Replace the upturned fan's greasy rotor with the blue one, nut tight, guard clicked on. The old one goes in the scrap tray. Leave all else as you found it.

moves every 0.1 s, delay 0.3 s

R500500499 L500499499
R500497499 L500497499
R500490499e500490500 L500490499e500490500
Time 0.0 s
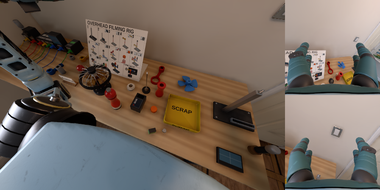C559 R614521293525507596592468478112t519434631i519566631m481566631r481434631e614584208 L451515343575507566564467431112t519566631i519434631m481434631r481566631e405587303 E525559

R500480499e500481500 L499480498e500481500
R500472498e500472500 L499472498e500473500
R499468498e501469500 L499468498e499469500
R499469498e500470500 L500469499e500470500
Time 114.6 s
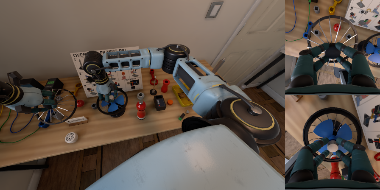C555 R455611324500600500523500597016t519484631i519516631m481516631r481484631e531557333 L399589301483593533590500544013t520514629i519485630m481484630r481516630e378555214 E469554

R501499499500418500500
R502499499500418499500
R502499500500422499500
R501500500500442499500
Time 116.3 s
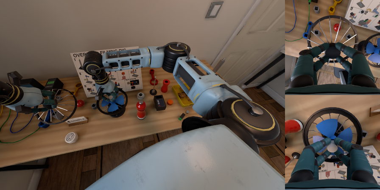C555 R455611324500600500400500507005t519490631i519511631m481512631r481489631e531556333 L399589301483593533590500544013t520514629i519485630m481484630r481516630e378555214 E469554

R501499499500578500500t499506497i500491496m500491496r500509496
R501500499500581500500t499510495i500485493m500485493r500515493
R501499499500582501500t500511495i500484492m500484492r500517492
R501499499501582501500t500511495r500516492
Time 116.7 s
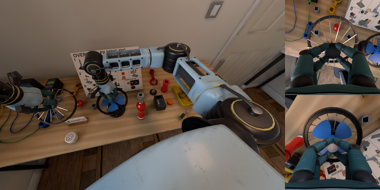C555 R455611324500600500412500548000t519493632i519508632m481508632r481493632e531557333 L399589301483593533590500544013t520514629i519485630m481484630r481516630e378555214 E469554

R501499500501582501500
R500499499500582500500r500512493e500498500
R500499499500583500500
R500499500500583500500
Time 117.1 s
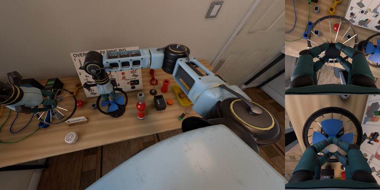C555 R455611324500600500492500600000t519495631i519506631m481505630r481498630e531558333 L399589301483593533590500544013t520514629i519485630m481484630r481516630e378555214 E469554

R501499500501583500500
R501499500501582500500
R501499500501582501500
R501499500500582501500
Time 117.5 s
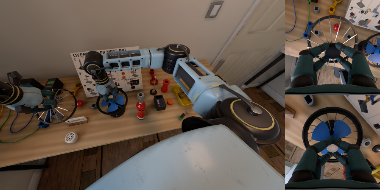C555 R455611324500600500564500576000t520496630i519505631m481504630r481498630e531557333 L399589301483593533590500544013t520514629i519485630m481484630r481516630e378555214 E469554

R501499500500582501500
R501499499500582500500
R501499499500582500500
R501499499500583500500
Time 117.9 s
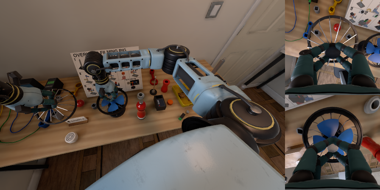C555 R455611324500600500599500486000t520497630i519505631m481504630r481498630e531558333 L399589301484593533590500544013t520514629i519485630m481484630r481516630e378555214 E469554

R501499499500583500500
R501499499500582500500
R501499499500582500500
R501499499500582500500
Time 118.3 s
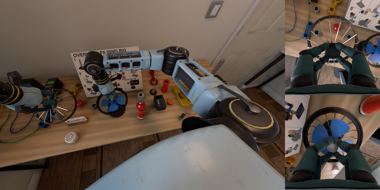C555 R455611324500600500551500414000t520497630i519505631m481504630r481498630e531560332 L399589301483593533590500544013t520514629i519485630m481484630r481516630e378555214 E469554

R501499499500582500500
R501499499500578500500
R501499499500558500500
hold
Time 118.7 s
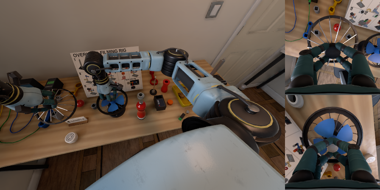C555 R455612324500600500465500406000t520497630i519505630m481504630r481498630e531561332 L399589301483593533590500544013t520514629i519485630m481484630r481516630e378555214 E469554

hold
hold
hold
hold
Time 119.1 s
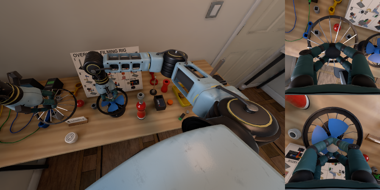C555 R455612324500600500413500450000t520497630i519504630m481504630r481498630e531563332 L399589301483593533590500544013t520514629i519485630m481484630r481516630e378555214 E469554

Rt499508496m500488494
R501498499500497500500t499503498i500493496m500493497r500506497
R501498499500480500500t499494500i500503499m500504500r500495500
R501498499500459500500t499488501i500511501m500511501r500487501
R501498499500440500500t499488501i500511501m500512501r500487501
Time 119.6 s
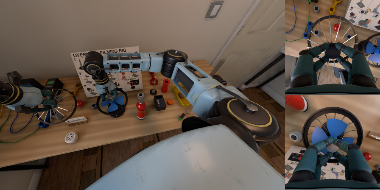C555 R455612324500600500411500454000t520497630i519504630m481504630r481498630e531563332 L399589301483593533590500544013t520514629i519485630m481484630r481516630e378555214 E469554

R502499499500428500500t499490501i500510501m500512501r500488501
R502500500500422500500i500505500m500506500r500494500
R501500500500419500500t500499500i500501500m500502500r500499500
R501500500500418500500t500502500m500499500
